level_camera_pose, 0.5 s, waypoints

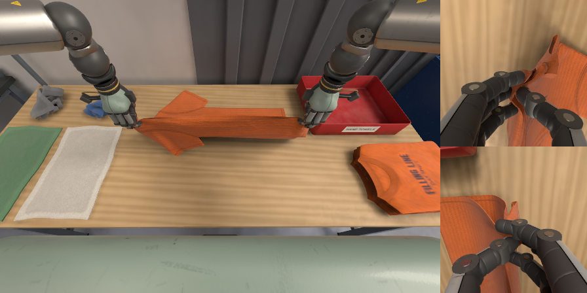R 301 473 408, 0 100 3, 1 3 -100, 0, tips 0 -2 142, 23 -11 140, 0 13 150, -23 -4 143. L -302 475 402, 0 100 3, 1 -3 100, 3, tips 0 12 144, 23 4 144, 0 -8 148, -23 1 144. Base. Head 0 57. Camera 1481, 0 84 54, 100 0 0
R575618352500600503501503400000t500500500i500500500m500500500r500500500 L425619351500600503501497600003t500500500i500500500m500500500r500500500 B500500500 E500500

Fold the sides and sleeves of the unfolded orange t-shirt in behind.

R575627342500600510500510400000t500519487m500475489r500494496 L424627340500600509500491600000t500474485i500511494m500519491r500509495
